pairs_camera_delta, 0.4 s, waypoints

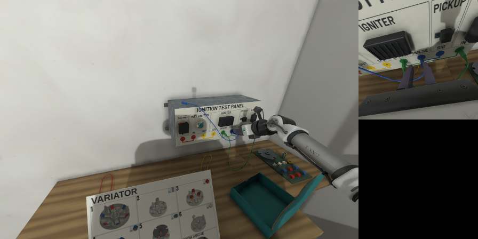R 321 61 652, -22 18 96, 96 -13 25, 25. Base. Camera 633, 0 -91 -41

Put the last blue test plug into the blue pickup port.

position x=-58 y=-51 z=-55 rotation rx=-0.4 ry=-6.1 rz=-2.0 grip=+9
